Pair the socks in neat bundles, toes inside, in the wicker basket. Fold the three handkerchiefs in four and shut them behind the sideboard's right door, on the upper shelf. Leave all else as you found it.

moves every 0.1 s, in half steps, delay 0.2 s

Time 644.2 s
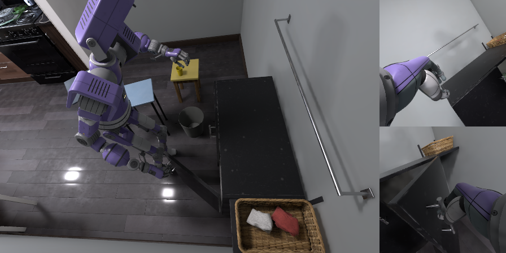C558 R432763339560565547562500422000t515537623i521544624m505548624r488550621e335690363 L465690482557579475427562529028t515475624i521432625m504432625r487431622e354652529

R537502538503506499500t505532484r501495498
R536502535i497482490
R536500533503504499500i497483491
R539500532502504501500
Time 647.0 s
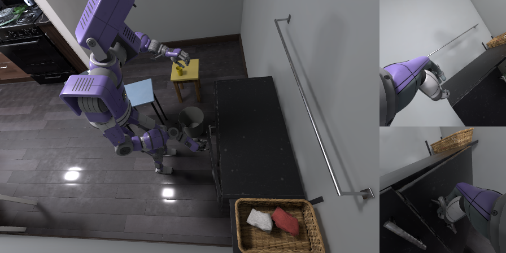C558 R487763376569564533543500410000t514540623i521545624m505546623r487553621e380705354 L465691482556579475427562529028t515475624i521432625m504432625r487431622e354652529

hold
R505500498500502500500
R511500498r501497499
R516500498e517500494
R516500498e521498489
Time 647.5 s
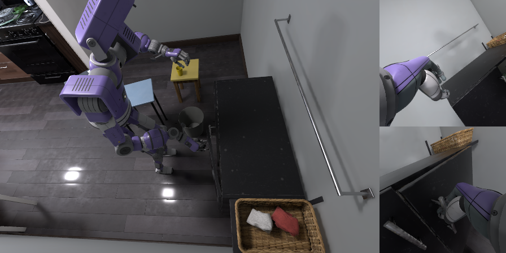C558 R487763376569564532543500410000t514540623i521545624m505546623r488553621e381706355 L465690482557579475427562529028t515475624i521432625m504432625r487431622e354652529

R516500498e519498490
R514500497502502501500e519498490
R514500497
R514500497
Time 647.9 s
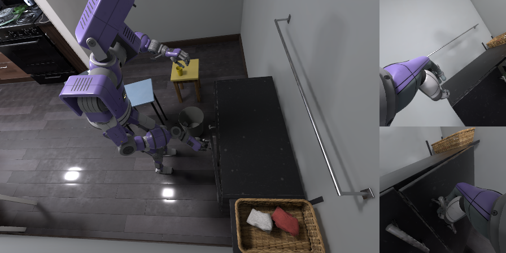C558 R491763377569564532542500409000t514540623i521545624m505546623r488553621e386705354 L465691482556579475427562529028t515475624i521432625m504432625r487431622e354652529

R514500497
R512500496
R512500496500502500500
R512500496
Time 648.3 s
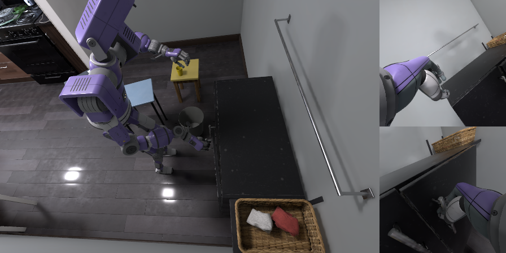C558 R495763377569564532542500409000t514540623i521545624m505546623r488553621e389705355 L465691482556579475427562529028t515475624i521432625m504432625r487431622e354652529

R512500496
R510500495
R510500495
R510500495500502500500
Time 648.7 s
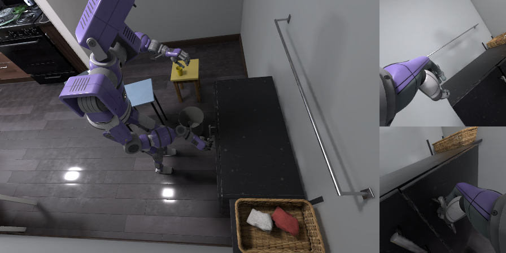C558 R498763377570565531541500409000t514540623i521545624m505546623r488553621e392705356 L465691482556579475427562529028t515475624i521432625m504432625r487431622e354652529

R506500496
hold
hold
Rt505528486i497483490
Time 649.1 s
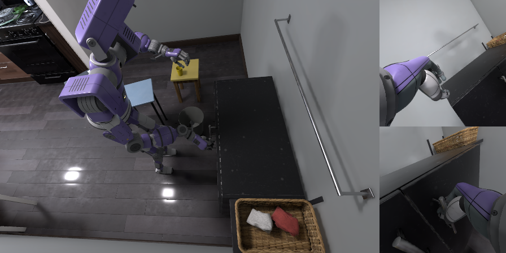C558 R500763378570565530540499408000t514540622i521545624m505546623r488553621e394705357 L465690482557579475427562529028t515475624i521432625m504432625r487431622e354652529

Rt503518493i499492496m499502500r500502500
Rt502498500i501513503m500515503r500508500
Rt501483502i500524502m499523503r499518501
Rt500480502i499521501m499518501
Rt500483501i499516500m499512500r500510500
Rt500494500i499515500
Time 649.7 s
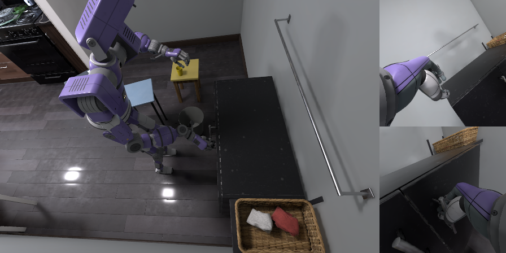C558 R500763377570565530540500408016t515531624i522559625m505564626r487566622e393705357 L465690482557579475427562529028t515475624i521432625m504432625r487431622e354652529

Rt500499500i499515500
Ri499514501r500501500
Rt500501500i500513502
Ri501513502
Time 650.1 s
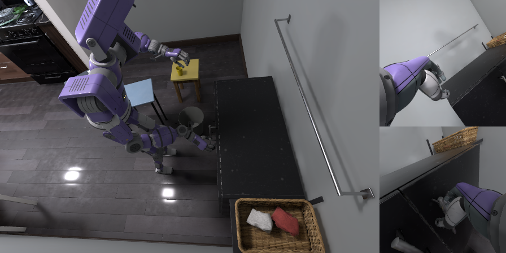C558 R499763377570565530540500408035t515521624i520568623m504572625r488572622e393705357 L465690482557579475427562529028t515475624i521432625m504432625r487431622e354652529

Ri501513502
hold
R504500500i502514502
hold
Ri502514502
Ri502514502
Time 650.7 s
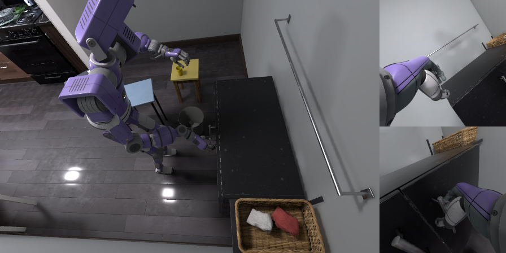C558 R499763378570565530540500408035t515521624i521571624m504572625r488573622e393705357 L465690482557579475427562529028t515475624i521432625m504432625r487431622e354652529

hold
Ri502515502
R507498498i502515502
hold
Ri502515502
R509500499
hold
Ri502516501
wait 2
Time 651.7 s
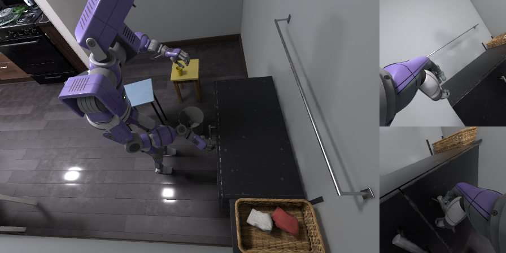C558 R498763378570565530540500408036t515521624i521571626m504572625r488573622e393706357 L465690482557579475427562529028t515475624i521432625m504432625r487431622e354652529

R500492494
R490484492i503516500
R485480490
R482480491i502507500
R479480492i500498500
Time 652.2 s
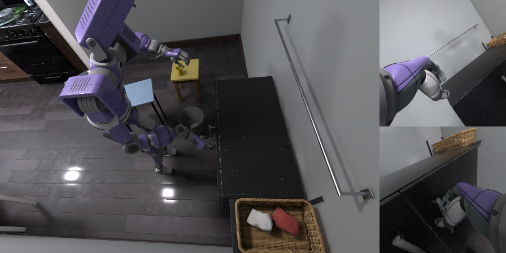C558 R496760376570565530540500408042t515521624i523584626m504572625r488573622e389705355 L465690482557579475427562529028t515475624i521432625m504432625r487431622e354652529

R478480491i498488499
R478482491i498487499
R479482492
R479480492
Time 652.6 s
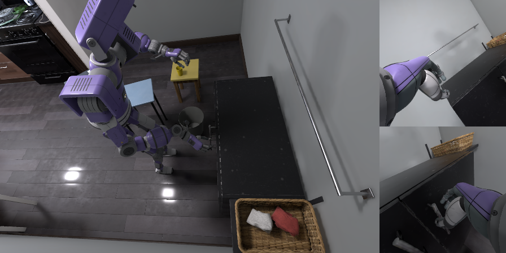C558 R492756374570565530540500408038t515521624i522576625m504572625r488573622e384705351 L465691482557579475427562529028t515475624i521432625m504432625r487431622e354652529

R479482494
R487490495
hold
hold
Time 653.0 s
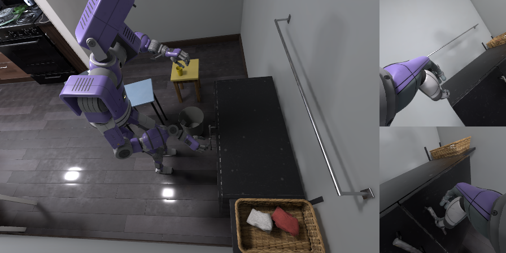C558 R488753373570565530540500408036t515521624i521573625m504572625r488573622e380704349 L465690482557579475427562529028t515475624i521432625m504432625r487431622e354652529

hold
hold
hold
R501500503
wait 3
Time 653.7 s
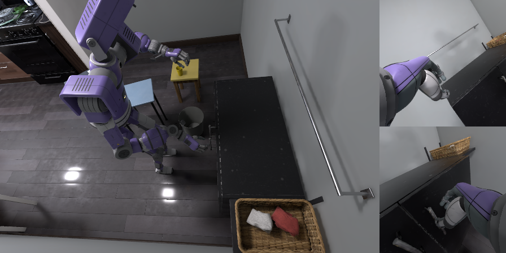C558 R488753373570565530540500408036t515521624i521573625m504572625r488573622e380704349 L465690482557579475427562529028t515475624i521432625m504432625r487431622e354652529

R487482489497498501500t500494500i500506500m500507500r500506500 Lt500506500i500494500m500493500r500494500
R476466478493494502500t500488500i500511500m500512500r500512500 Lt500512500i500488500m500488500r500488500
R472460472489494502500t500484500i500515500m500516500r500515500 Lt500516500i500484500m500484500r500484500
R473464475489494502500t500482500i500517500m500517500r500517500 Lt500517500i500483500m500483500r500485500
R473464475490494503500t500482500i500516500m500517500r500515500 Lt500517500i500483500m500483500r500483499
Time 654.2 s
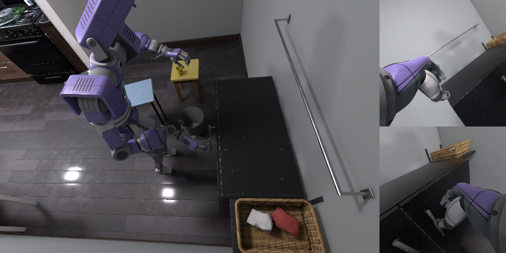C558 R485748370569566530542497409053t515513624i521581625m504581625r488582622e376703343 L465690482557579475427562529045t515483624i521423625m504423625r487423622e354652529

R473462475491494501500t500483499i500516499m500517500r500517500 Lt500517500i500484500m500483500r500485499
R472462474489494500500 Lt500516498i499489500m500485500r501487500
R472460474489494502500 Li499494500
R473460475490494503500 Li500496499r500494500
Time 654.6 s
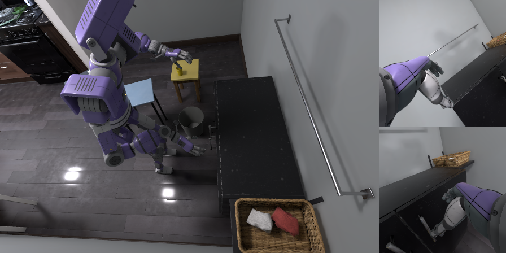C558 R478739363567569527547489412096t515489623i522605624m504605626r487605622e370698334 L465690482557579475427562529095t515508624i521398625m504398625r487400622e354652529

R475464475490494503500
R486464471489494502500
R497464469486492503500 Lr500499500
R503462469484492502500
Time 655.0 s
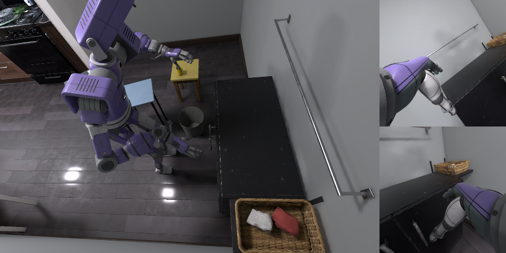C558 R473732358564573525551484415096t515488623i522606624m504606626r487607622e367693325 L465690482557579475427562529096t515512623i521396625m504394625r487394622e354652529

R503462469484492502500
R502460467486492503500
R502460467486492503500
R502462468486492503500
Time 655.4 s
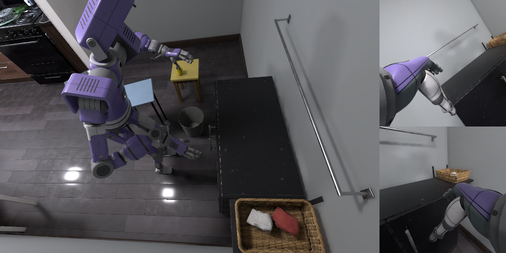C558 R473723351562576520556475421096t515488623i522606624m504606626r487607622e369687316 L465691482557579475427562529096t515512623i521396625m504394625r487393622e354652529

R502464468486492503500
R502464468484492502500
R502462468484492502500
R502462468486492503500
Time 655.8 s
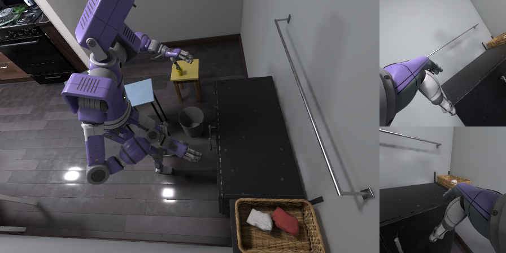C558 R474715344559579515561468428096t515488623i522606624m504606626r487607622e371678307 L465690482557579475427562529096t515512623i521396625m504394625r487393622e354652529

R502462468486492503500
R502462467484492502500
R502462467484492502500
R502462468486492503500
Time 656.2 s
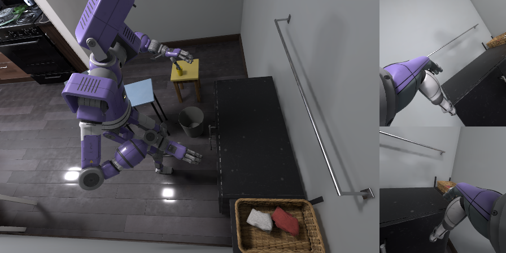C558 R474707337557582510566462436096t515488623i522606624m504606626r487607622e373666299 L465690482557579475427562529096t515512623i521396625m504394625r487393622e354652529

R501464470486492503500e521416463
R502466473486492503500e536396462
R500470472488494504500e566358463
R503470475489494502500e597324482
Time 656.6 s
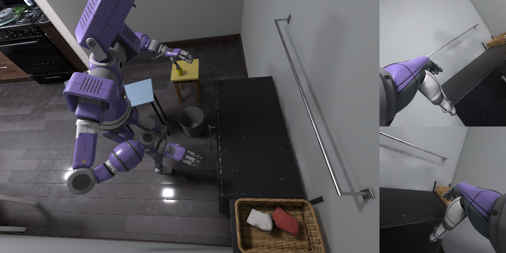C558 R474699329555584504571456445096t515488623i522606624m504606626r487607622e378647291 L465690482557579475427562529096t515512623i521396625m504394625r487393622e354652529

R505466476486492503500e601326505
R505460472486492503500e565360521
R502458467486492503500
R500462466483492504500
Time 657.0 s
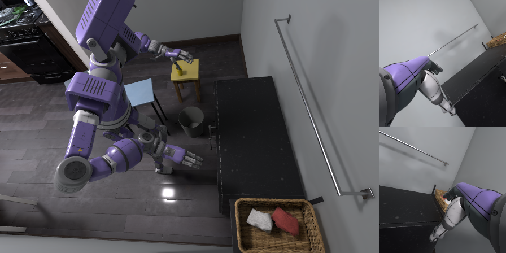C558 R475692324553585499575453453096t515488623i522606624m504606626r487607622e396613291 L465690482557579475427562529096t515512623i521396625m504394625r487393622e354652529

R500464466483492504500
R502464468486492503500
R501462470486492503500
R501462470484492502500
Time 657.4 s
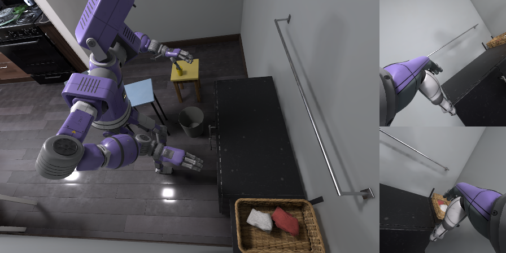C558 R476684316551585493578450464096t515488623i522606624m504606626r487607622e397596296 L465691482557579475427562529096t515512623i521396625m504394625r487393622e354652529

R502464468484492502500
R500470472488494504500
R499484487
R501496498
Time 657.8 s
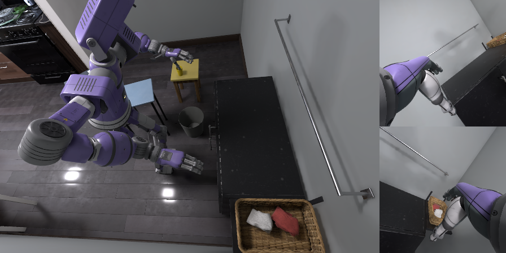C558 R476675309551585486581448474096t515488623i522606624m504606626r487607622e394586302 L465690482557579475427562529096t515512623i521396625m504394625r487393622e354652529

hold
hold
hold
hold
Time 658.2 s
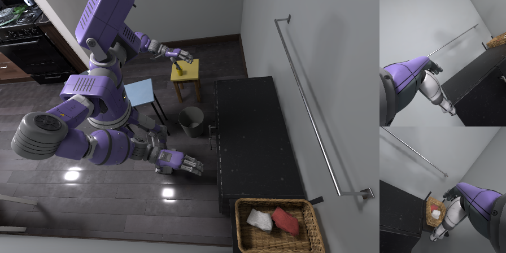C558 R476674308550585485582448475096t515488623i522606624m504606626r487607622e394585302 L465690482557579475427562529096t515512623i521396625m504394625r487393622e354652529

hold
hold
hold
hold
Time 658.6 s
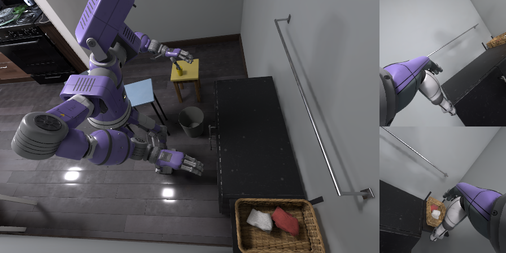C558 R476674308550585485582448475096t515488623i522606624m504606626r487607622e394585302 L465690482557579475427562529096t515512623i521396625m504394625r487393622e354652529

hold
hold
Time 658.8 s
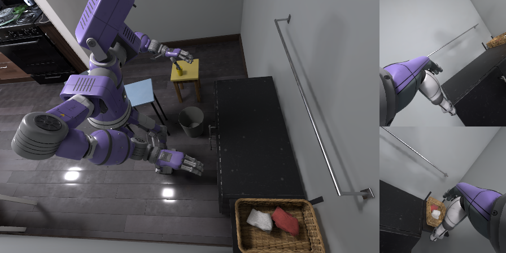C558 R476674308550585485582448475096t515488623i522606624m504606626r487607622e394585302 L465690482557579475427562529096t515512623i521396625m504394625r487393622e354652529

hold
hold
hold
hold
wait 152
done
